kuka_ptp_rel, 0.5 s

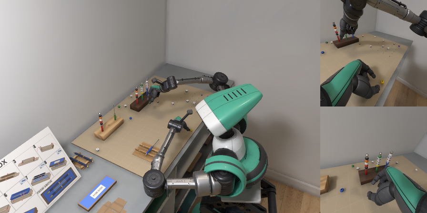R joints 149 73 -113 117 67 -81 108, 585 -318 112, 39 27 -88, 57 -82 0, 12, tips 15 28 124, 16 65 125, 6 43 74, -10 40 66, -21 39 60. L joints 103 22 -77 121 83 -49 66, 321 -188 56, -49 -43 -76, -65 76 0, 11, tips 15 -28 125, 15 -66 125, 7 -43 74, -10 -40 66, -21 -39 59. Torso joints 122. Base. Camera 158 1044 1092, 21 -78 -58, -97 -26 1

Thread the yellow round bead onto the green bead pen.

R: PTP_REL {A1 0.02, A2 0.07, A3 0.01, A4 0.05, A5 -0.01, A6 -0.01, A7 -0.02}
R: GRIP(11.8)
L: PTP_REL {A1 -0.19, A2 -0.89, A3 -0.35, A4 0.28, A5 -0.76, A6 0.09, A7 0.71}
L: GRIP(11.7)
